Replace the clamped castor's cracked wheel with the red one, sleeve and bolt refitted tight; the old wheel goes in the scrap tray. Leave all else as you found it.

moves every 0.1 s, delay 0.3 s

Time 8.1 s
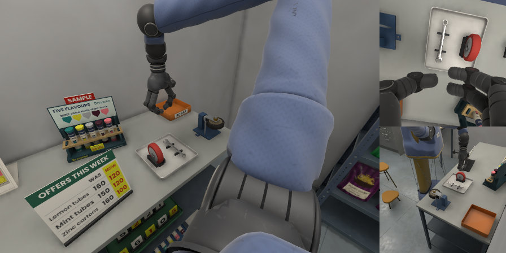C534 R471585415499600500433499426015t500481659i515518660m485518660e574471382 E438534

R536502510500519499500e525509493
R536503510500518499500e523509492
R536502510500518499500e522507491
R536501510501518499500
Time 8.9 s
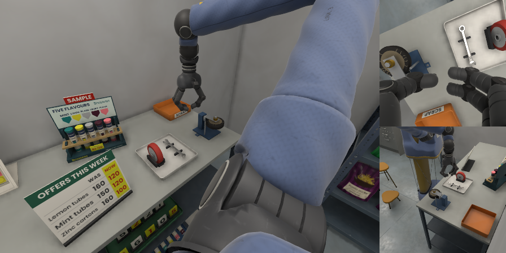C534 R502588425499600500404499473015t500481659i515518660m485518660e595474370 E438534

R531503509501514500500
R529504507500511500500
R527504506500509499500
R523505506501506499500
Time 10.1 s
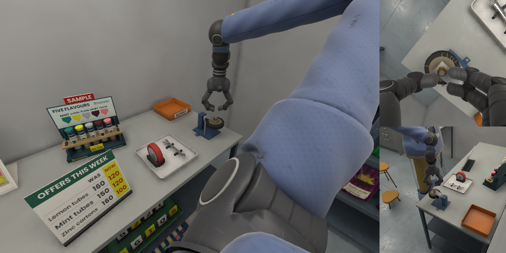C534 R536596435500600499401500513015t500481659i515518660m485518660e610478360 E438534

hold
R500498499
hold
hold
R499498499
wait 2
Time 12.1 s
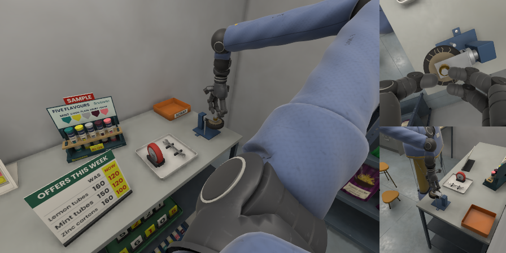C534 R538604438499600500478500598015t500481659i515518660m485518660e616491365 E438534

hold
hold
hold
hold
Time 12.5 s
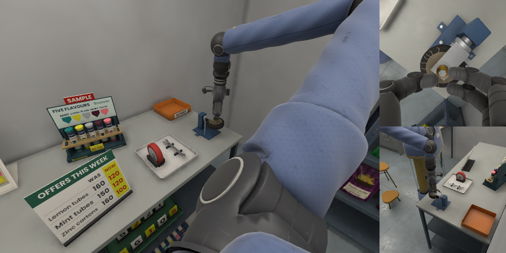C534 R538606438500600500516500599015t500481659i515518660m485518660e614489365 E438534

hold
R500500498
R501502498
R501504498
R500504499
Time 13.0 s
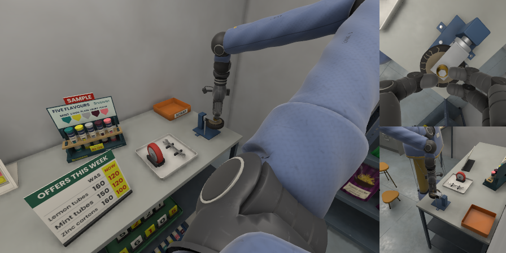C534 R538606438499600500515500599015t500481659i515518660m485518660e614489365 E438534

R500504499
R500504499
R500504498
R500498499
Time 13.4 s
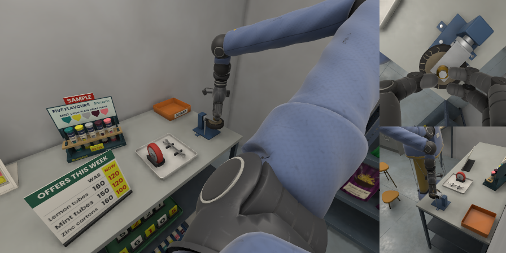C534 R538609438499600500515500599015t500481659i515518660m485518660e614490365 E438534

hold
R500498499
hold
hold
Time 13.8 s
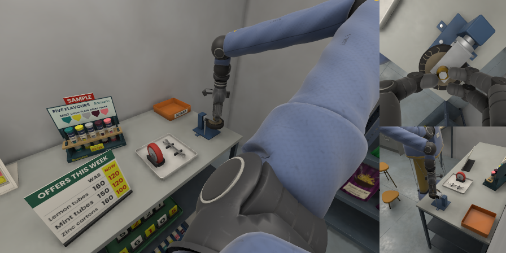C534 R538609438499600500515500599014t500481658i515518660m485518660e614490366 E438534

hold
R499498499
R499497499t500504500m500496500
Rt500505500m500495500
Rt500505500m500495500
Rt500499500m500495500
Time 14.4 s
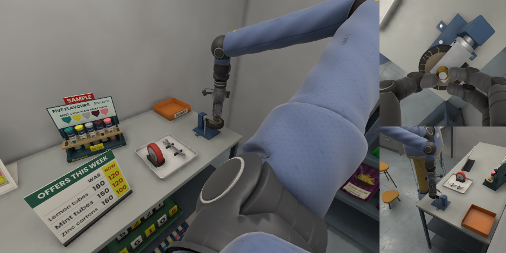C534 R538609438499600500515500599014t500481659i515518660m485518660e614490366 E438534

Rm500495500
Rm500495500
Rt500501499i500499499m500500499
Rt500504499i500497499m500499499
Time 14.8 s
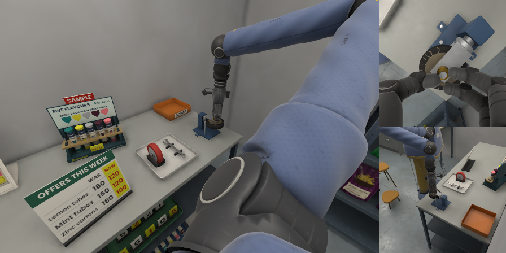C534 R538609438499600501515500599008t500484659i515518660m485512660e614490366 E438534

Rt500505500i500495500m500498500
Rt500499500
Rt500499500i500495501
Ri500495500
Ri500495500
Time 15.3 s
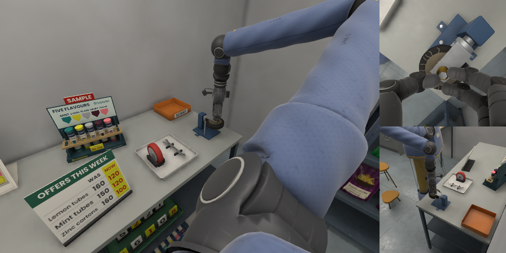C534 R538609438499600500515500599005t500485659i515516660m485509660e614490366 E438534

Rt500503498i500499498m500499499
Rt500505497i500497497m500497498
Rt500507496i500496496m500495497
Rt500505497i500495497m500497498
R500498499499497500500t500504498i500495498m500499500
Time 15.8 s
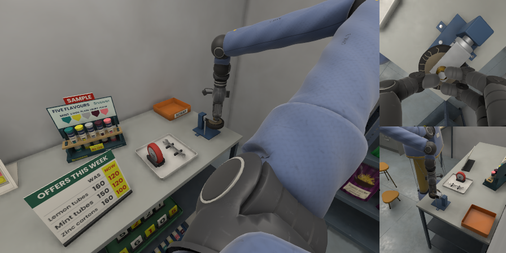C534 R538609438499600500515500599003t500484659i515512661m485507660e614490365 E438534

R499498500499480500500t500505497i500494497
R499498502500462500500m500499500
R499498502500454500500t500506497i500493497
R499498502500452500500t500508496i500493496m500497499
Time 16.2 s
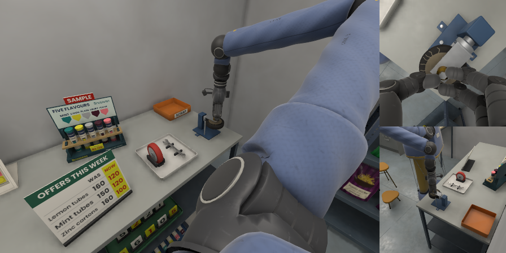C534 R538609438499600500514500599001t500485658i515513661m485503658e614490366 E438534

R498498502500452500500t500509495i500491495m500497498
R498498502500451500500t500510494i500490495m500496498
R497498502500450501500t500512493i500489494
R497498501500450501500m500497498e487487501
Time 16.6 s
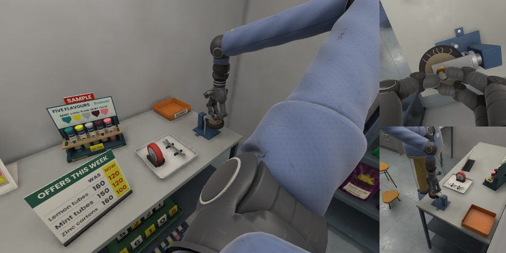C534 R537609439500600500452500588000t500485659i515513661m485502658e611485366 E438534

R496498501500450500500
R495498500500451500500t500513493i500487493m500497499
R495498500500450501500
R495499499500450501500
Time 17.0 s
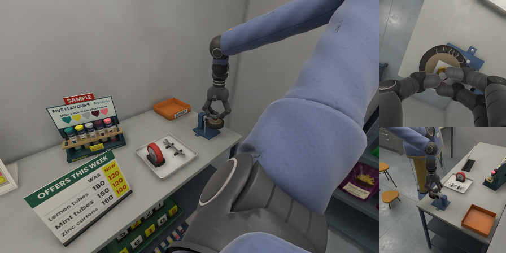C534 R536609440500600499405500532000t500485659i515513661m485499656e606479365 E438534

R495499498500450500500
R495499497500450500500e484485500
R495499497500450501500e484485499
R495499496500450501500
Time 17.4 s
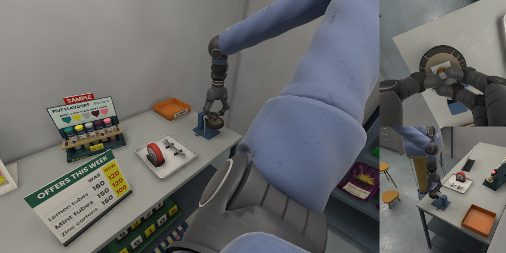C534 R535609440500600500409500459000t500486659i515513661m485499657e600473365 E438534

R496499495500450500500
R497499495500450500500
R498499495500450500500
R498499494500450500500
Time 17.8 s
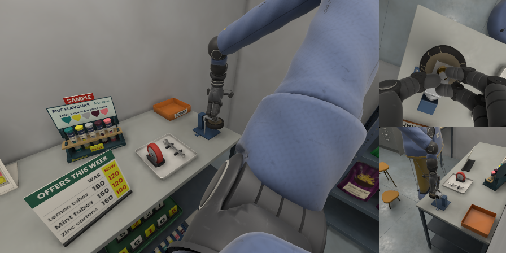C534 R535609439500600500461500408000t500486659i515513661m485499657e594465363 E438534

R499499494499450500500
R500499495499450501500
R501499495500450501500e481488499
R502499495500450500500
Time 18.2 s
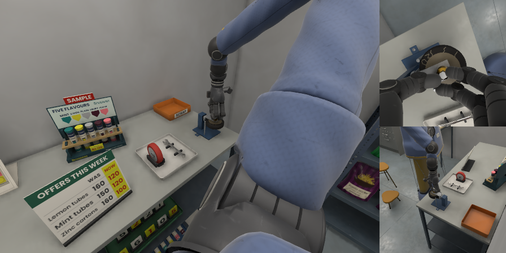C534 R534609438500600500534500406000t500486659i515513661m485499657e587458361 E438534

R502499496500450500500i500485492m500496498
R503499497500450500500
R503499497500450501500
R503499498500456500500t500508496i500489495m500498499
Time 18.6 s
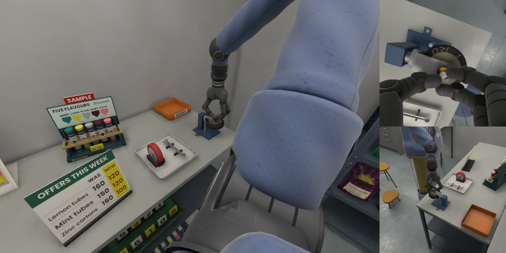C534 R535609437500600500589500455000t500487659i515514662m485499657e579452359 E438534

R502499498500472500500t500502499i500497499m500499500e493500504
R501499498500491500500t500499500i500501500m500501500e512510506
R500499498500512501500t500497500i500503500m500503500e524516507
R499499498500527501500t500496500i500504500m500504500
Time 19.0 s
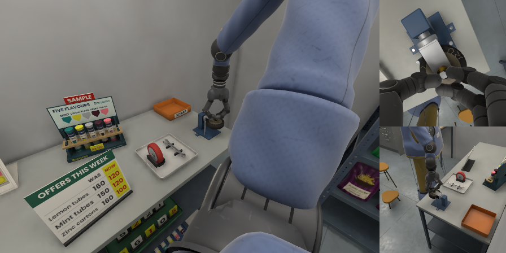C534 R536609437500600500598500518000t500487659i515514662m485499657e571447357 E438534

R499499498500533500500t500495500i500506500m500508501
R497499498500539499500i500504499m500515502
R496499499500545500500t500498499i500500499
R497498500500549500500m500510502
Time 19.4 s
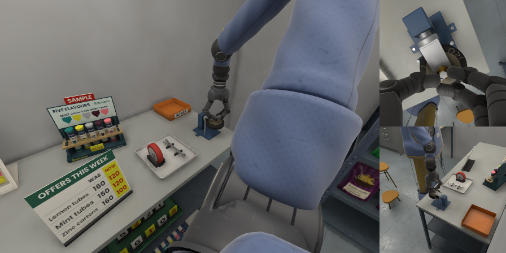C534 R536609436499600500599501515002t500484659i515516662m485501657e578450358 E438534

R498498500500550500500i500498499
R498499500500551500500
R498498501500551500500
R498498501500550499500
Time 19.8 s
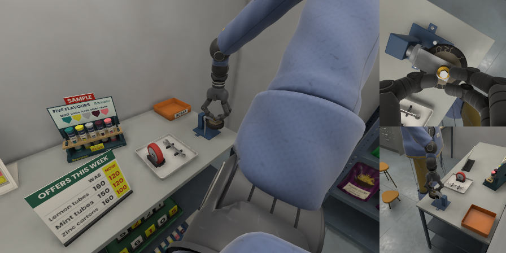C534 R535609437499600500588500452014t500481659i515519661m485515659e585456359 E438534

R499498502500550499500
R499499502500550500500
R500499502500550500500
R501499501500550499500
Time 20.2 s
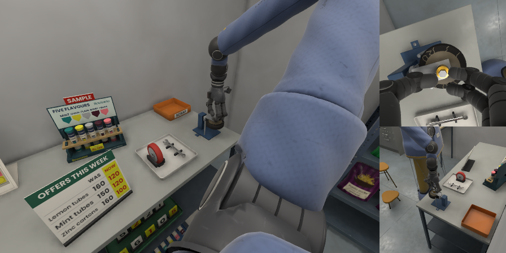C534 R534609437499600500530500405015t500481658i515518660m485517660e592463362 E438534

R501498501501551499500
R502498501501551499500
R503498501500550500500
R503499501500550500500e509517506
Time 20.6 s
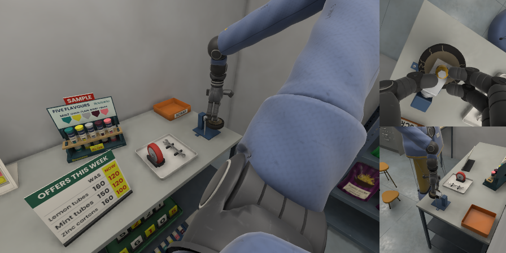C534 R534609439499600500456499410015t500481658i515518660m485517660e599470364 E438534

R503499500500550500500
R503498499500548500500
R503498499500545500500e502506504
R502499499500544500500
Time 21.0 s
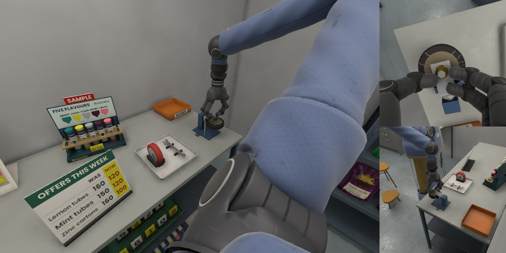C534 R535609440500600500406500465015t500481658i515518660m485517660e604477365 E438534

R502499498500545499500
R503499497500547500500
R503498497501548500500
R503498496501548499500
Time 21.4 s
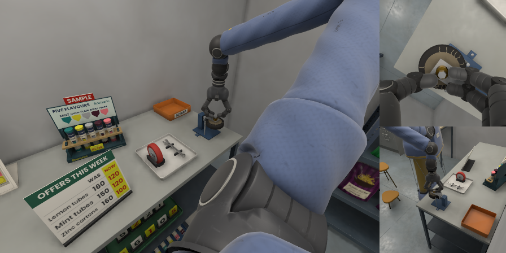C534 R536609440499600500406500533015t500481658i515518660m485517660e607481365 E438534

R502499496500548500500t500505500i500495500m500495500
R501499496500548500500
R501498496500548500500t500505500i500495500m500495500
R500498497500534500500t500499500i500495500m500495500
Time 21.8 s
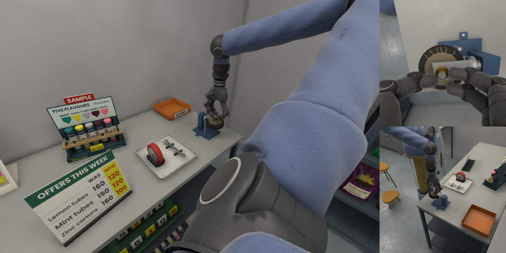C534 R537609439500600500451500587015t500481658i515518660m485517660e611487366 E438534

R500499498500514500500i500495500m500495500
Ri500500499m500495500
Rt500504498i500497497m500499498
Rt500509496i500494496m500497497
